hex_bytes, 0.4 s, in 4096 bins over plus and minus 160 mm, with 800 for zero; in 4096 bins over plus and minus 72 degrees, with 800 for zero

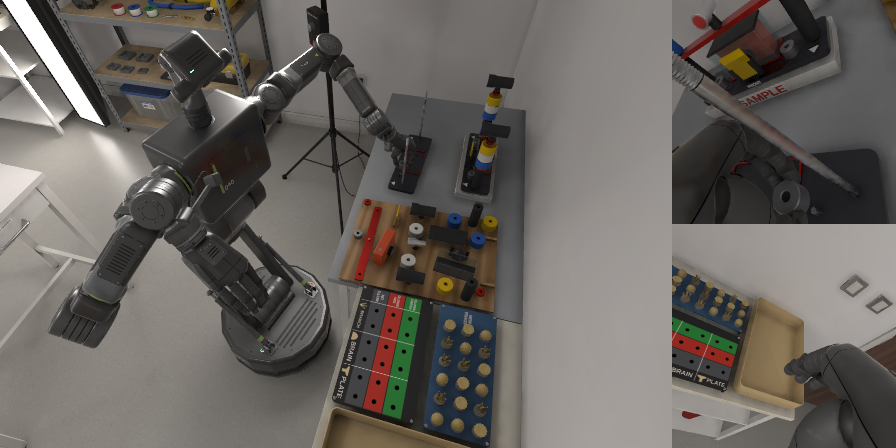R -218 676 382, 0 100 -1, 84 0 -54, 96, tips 15 -12 123, 21 106 124, 4 106 125, -13 107 122, -28 104 102. L 200 1045 1085, 0 100 0, -99 0 -15, 20, tips 16 -26 124, 25 -61 125, 7 -63 125, -10 -42 56, -22 -41 51. Base. Camera 1126, -4 79 61, 100 5 0

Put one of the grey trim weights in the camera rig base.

8008008008008008000008008008008008008008008008008008008008008008007F68138A68018007F4F0B800800800800800800800800800800800800800800800800800800
